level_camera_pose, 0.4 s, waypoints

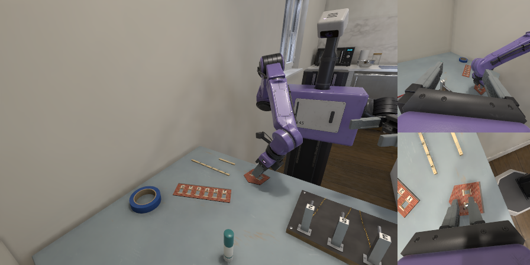R 221 475 623, -28 90 34, 77 0 64, 24. L 442 225 448, -100 7 6, 6 1 100, 94. Camera 514, -2 41 91, 100 5 0
R555619406472590534577500564024 L610556362400507506506501600094

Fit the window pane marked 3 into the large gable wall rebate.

R560620406472589536579500562021
